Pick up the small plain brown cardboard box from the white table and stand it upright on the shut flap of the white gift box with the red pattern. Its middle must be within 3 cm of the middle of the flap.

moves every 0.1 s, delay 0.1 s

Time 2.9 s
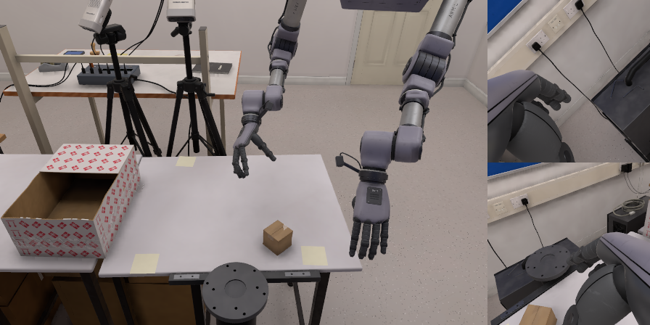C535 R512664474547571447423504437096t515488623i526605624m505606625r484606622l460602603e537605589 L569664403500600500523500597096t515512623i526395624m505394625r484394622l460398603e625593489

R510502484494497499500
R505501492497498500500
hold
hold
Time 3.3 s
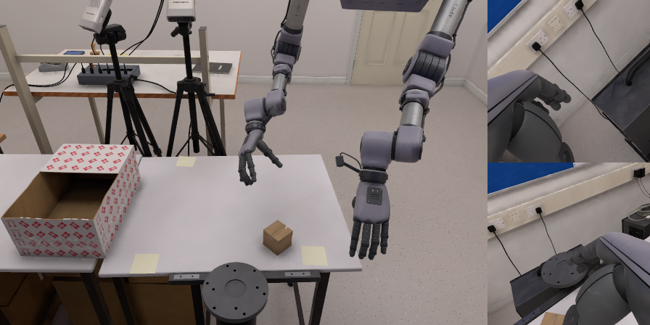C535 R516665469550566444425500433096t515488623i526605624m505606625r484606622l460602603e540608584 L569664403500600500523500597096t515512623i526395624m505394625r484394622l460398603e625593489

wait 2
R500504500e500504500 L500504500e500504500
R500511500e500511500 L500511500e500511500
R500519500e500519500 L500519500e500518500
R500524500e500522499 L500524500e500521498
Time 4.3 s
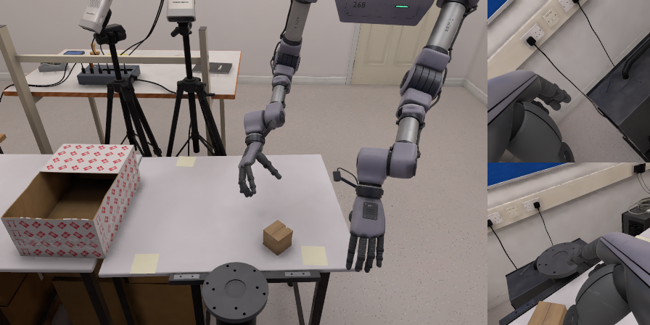C535 R516679469550566444425500434096t515488623i526605624m505606625r484606622l460602603e540621583 L569679403500600500523500597096t515512623i526395624m505394625r484394622l460398603e625606488

R500520500e500521501 L500520500e500522501
R500522500e500522500 L500522500e500522500
R500522500e500522500 L500522500e500522500
R500520500e500521501 L500520500e500522501
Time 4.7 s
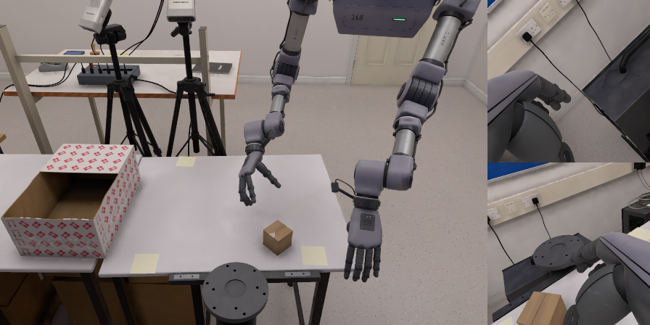C535 R516686469550566444425500433096t515488623i526605624m505606625r484606622l460602603e540628583 L569686403500600500523500597096t515512623i526395624m505394625r484394622l460398603e625613488

R500515500e500521503 L500515500e500524504
R500508500e500513503 L500508500e500516503
hold
hold
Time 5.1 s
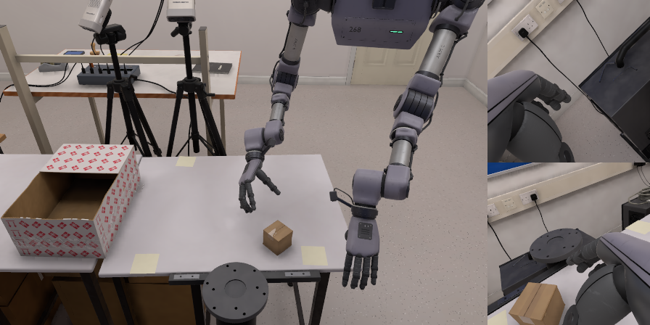C535 R516693469550566444425500434096t515488623i526605624m505606625r484606622l460602603e540636584 L569693403500600500523500597096t515512623i526395624m505394625r484394622l460398603e625621489

hold
hold
R500509497
R500518492
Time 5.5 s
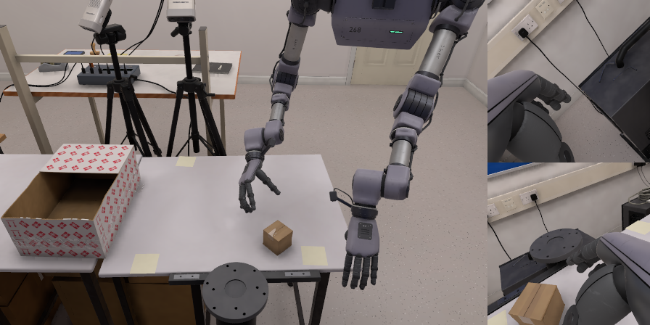C535 R516693469550566444425500434096t515488623i526605624m505606625r484606622l460602603e540636584 L569693403500600500523500597096t515512623i526395624m505394625r484394622l460398603e625621489

R503527483
R507533475499500499500
R511531470
R514523471
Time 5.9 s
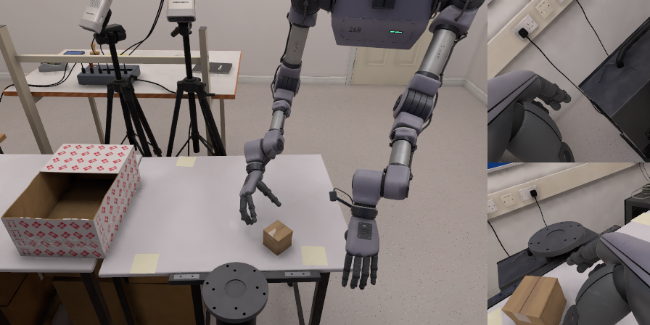C535 R517703462551565443425500433096t515488623i526605624m505606625r484606622l460602603e541639574 L569693403500600500523500597096t515512623i526395624m505394625r484394622l460398603e625621489

R515515475
R515510479
R512506484
R510503488
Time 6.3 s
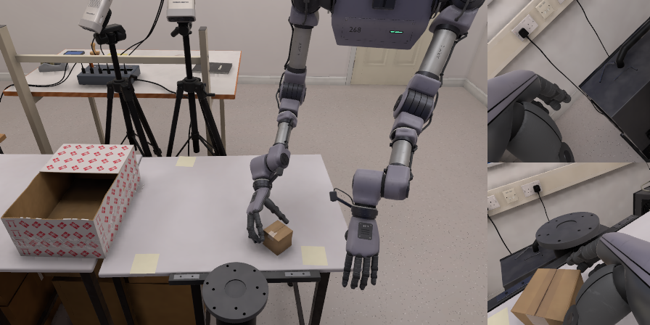C535 R523710451551565443425500433096t515488623i526605624m505606625r484606622l460602603e545641561 L569693403500600500523500597096t515512623i526395624m505394625r484394622l460398603e625621489

R507502492
R504502496
hold
hold
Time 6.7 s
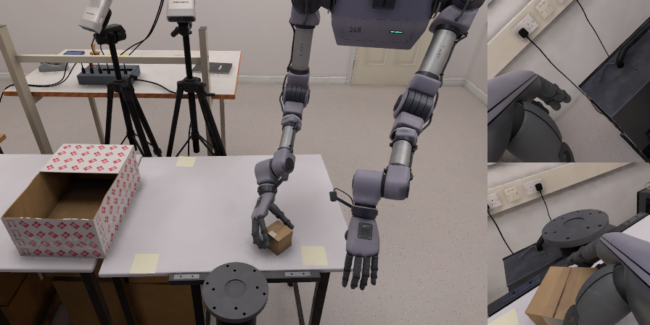C535 R526711448551565443425500433096t515488623i526605624m505606625r484606622l460602603e548641557 L569693403500600500523500597096t515512623i526395624m505394625r484394622l460398603e625621489

hold
Rt500503501i500497501m500497500r500497500l501498501
Rt500507501i499493501m500493500r501493500l501495503
Rt500510501i499491501m500490500r501491500l501493503
Rt500510500i499490500m500489500r501490500l501494503
Rt500510500i499491500m500489500r501490500l501494503
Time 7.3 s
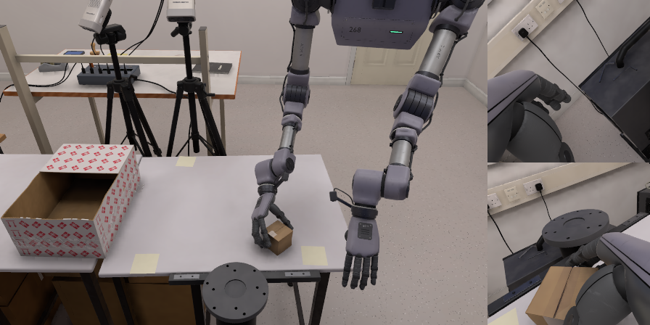C535 R526711448551565443425500433088t515495624i525598626m505599625r485599622l461597606e548641557 L569693403500600500523500597096t515512623i526395624m505394625r484394622l460398603e625621489

Rt500510500i499490500m500490500r501489500l501494503
Rt500511500i499490500m500490500r501489500l502492502
Rt500511500i499490500m500490500r501489500l502491501
Rt500501500i500501500m500501500r500500499l501494500
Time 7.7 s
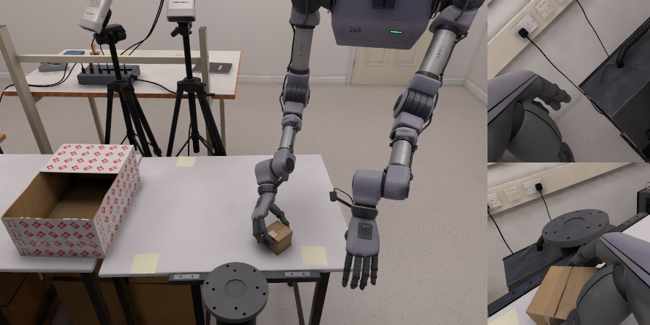C535 R526711448551565443425500433064t515507624i524586626m505586625r486586622l463588610e548641557 L569693403500600500523500597096t515512623i526395624m505394625r484394622l460398603e625621489

Rt500506500i500501500m500501500r500500499
Rt500512500i500499500m500501500l499502499
Rt500514500i500495500m500497500r500499501l500501500
Rt500512500l500499500
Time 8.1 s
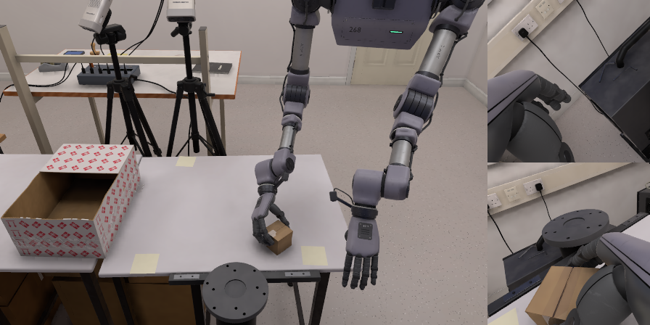C535 R526711448551565443425500433063t516507624i524586626m505586625r486585621l464583609e548641557 L569693403500600500523500597096t515512623i526395624m505394625r484394622l460398603e625621489

Ri500493499m500495499l501497501
R500497500r500498500l500498500
R500491500501500501500i500494500m500496499
R498483500501501501500t500512499
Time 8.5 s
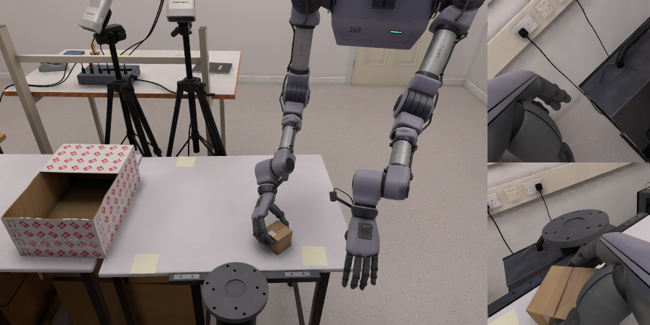C535 R526711448551565443425500433062t515508625i524585625m505585625r486585622l464583609e548641557 L569693403500600500523500597096t515512623i526395624m505394625r484394622l460398603e625621489

R495475500500503500500
R488467501500507500500m500497500l501498500
R479460502500512500500
R473459503500516500500
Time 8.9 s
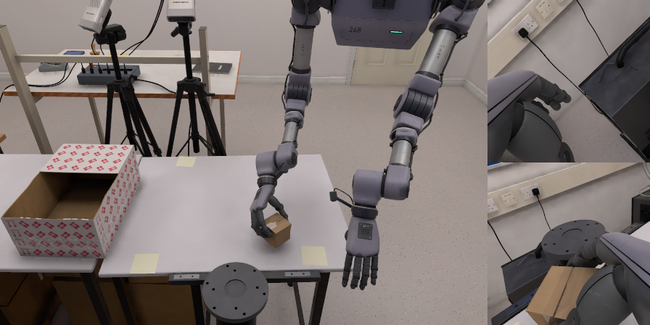C535 R524701448548566442422500437062t515508624i524585626m505585625r486585622l464583609e550641561 L569693403500600500523500597096t515512623i526395624m505394625r484394622l460398603e625621488

R469464503499518500500
R467469503499519500500l501497501
R466474502499520500500
R465477502499520500500
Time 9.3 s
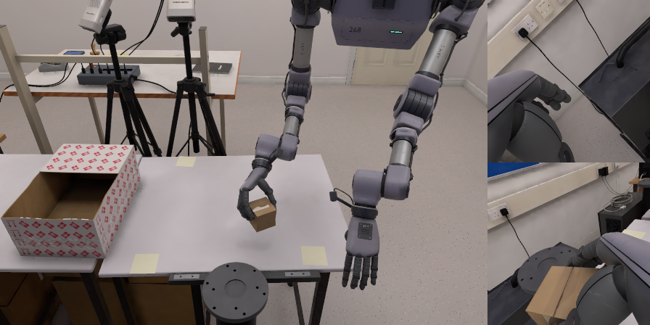C535 R511686449532566432409500458062t515508624i524585626m505585625r486585622l464583609e550641565 L569693403500600500523500597096t515512623i526395624m505394625r484394622l460398603e625621488

R465480502500519500500l500499500
R464482503500519500500
R464483502500519501500
R464485502500519501500
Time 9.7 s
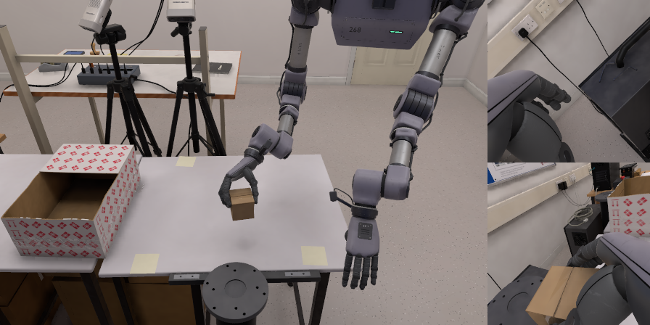C535 R496677450512566426401501484062t515508624i524585626m505585625r486585622l464583609e545640565 L569693403500600500523500597096t515512623i526395624m505394625r484394622l460398603e625621489

R463486502500519500500
R462487502500519500500
R462488502500520500500
R462489502500520500500
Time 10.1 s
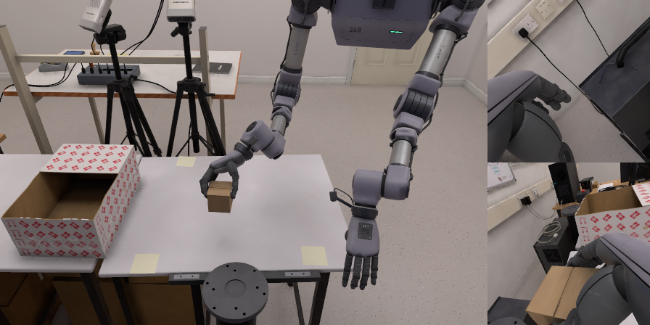C535 R479671451492566425401500511062t515508624i524585626m505585625r486585622l464583609e539640560 L569693403500600500523500597096t515512623i526395624m505394625r484394622l460398603e625621489

R460489502500520500500
R458490502501519500500
R458492501501519500500
R458492501500519500500
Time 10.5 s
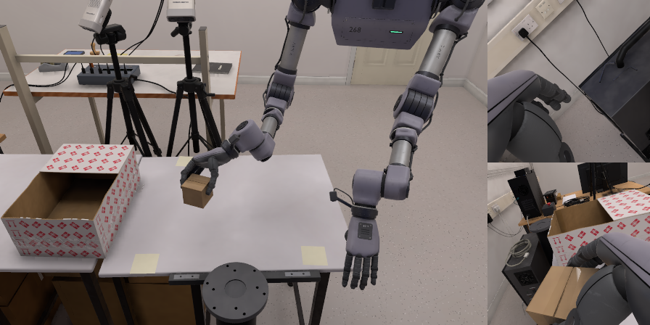C535 R462666452471565430407500538062t515508624i524585626m505585625r486585622l464583609e531638551 L569693403500600500523500597096t515512623i526395624m505394625r484394622l460398603e625621489

R460493501500517500500
R466495502501514500500
R473496501501511500500
R483497501500507500500t499512499l501498501
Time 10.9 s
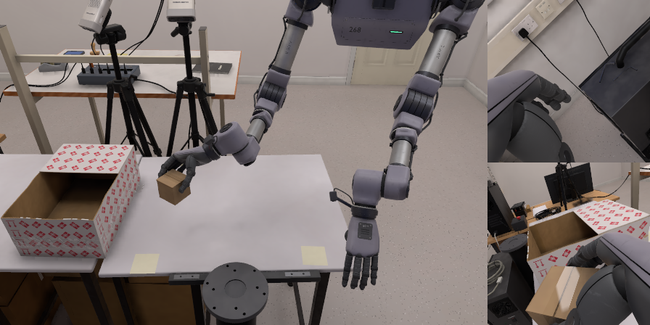C535 R446663453456565439419500559062t515508624i524585626m505585625r486585622l464583609e523635540 L569693403500600500523500597096t515512623i526395624m505394625r484394622l460398603e625621489

R493499500500503500500
hold
R500501500i500495500l500499500
hold
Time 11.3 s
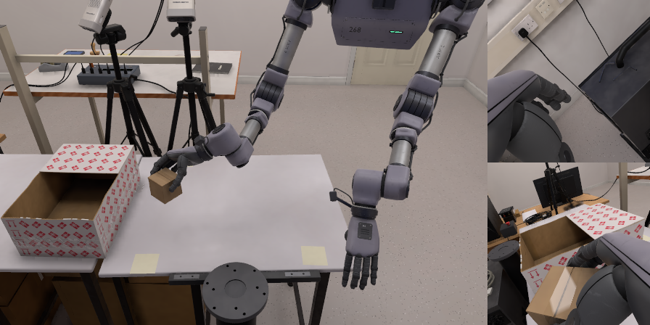C535 R441663453452565442423500564062t515508624i524585626m505585625r486585622l464583610e521633537 L569693403500600500523500597096t515512623i526395624m505394625r484394622l460398603e625621489

B503499497
B510497488
B521493475
B533489460
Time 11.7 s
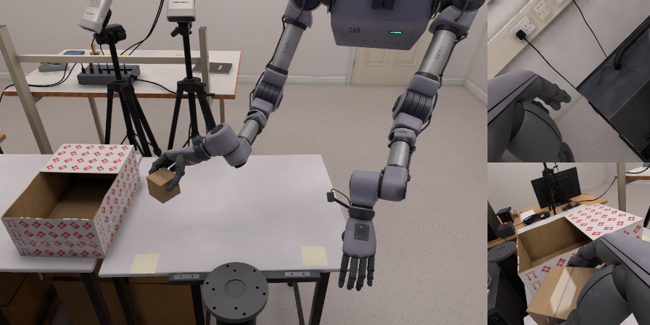C535 R438663455451566443424500565062t515508624i524585626m505585625r486585622l464583609e520633537 L565693402500600500525500597096t515512623i526395624m505394625r484394622l460398603e623621487

B544484447
B552481438
B558478431
B562476425
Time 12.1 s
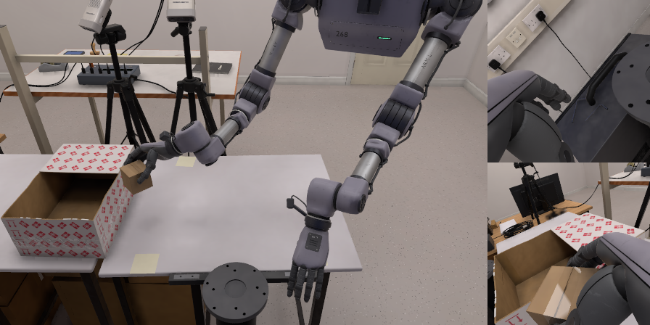C535 R413663466442565451435500576062t515508624i524585626m505585625r486585622l464583609e508633535 L530693394500600500540500592096t515512623i526395624m505394625r484394622l460398603e603621471

B563476424
B564475423
B561476426
B556478432
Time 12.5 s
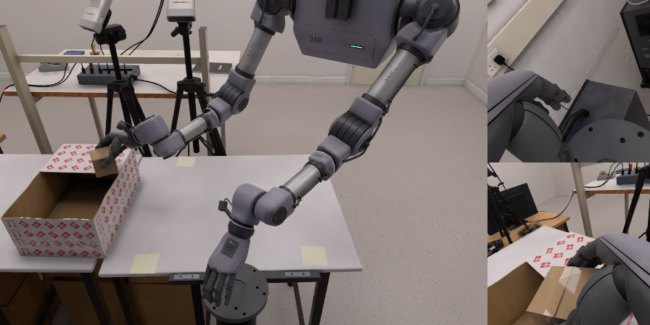C535 R381663488433565465453500589062t515508624i524585626m505585625r486585622l464583609e490633534 L479693392500600500559500581096t515512623i526395624m505394625r484394622l460398603e569621451

B548482441
B540485451
B530489464
B518494478
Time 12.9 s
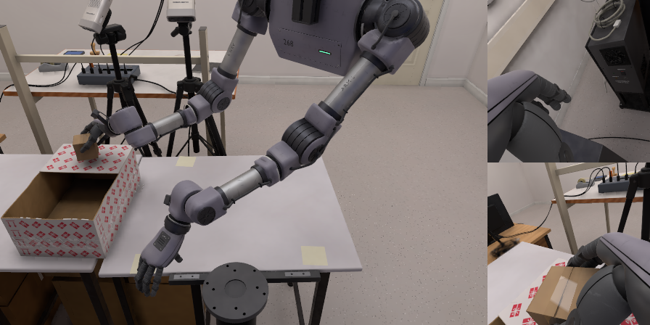C535 R361662509428565476468500595062t515508624i524585626m505585625r486585622l464583609e475633537 L442692398500600500571500570096t515512623i526395624m505394625r484394622l460398603e538621441

hold
hold
hold
hold
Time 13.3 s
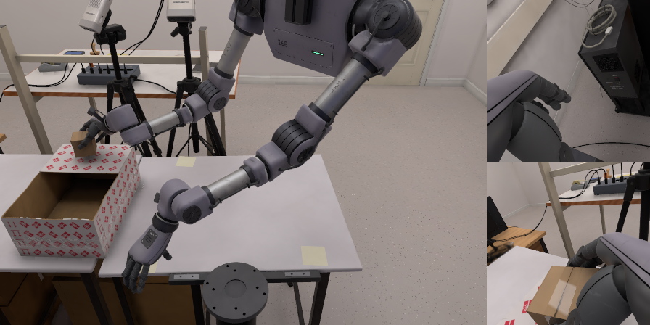C535 R359663513428566478471500596062t515508624i524585626m505585625r486585622l464583609e472633538 L438693400500600500573500568096t515512623i526395624m505394625r484394622l460398603e531621440

hold
Rt501512500i500495500
hold
hold
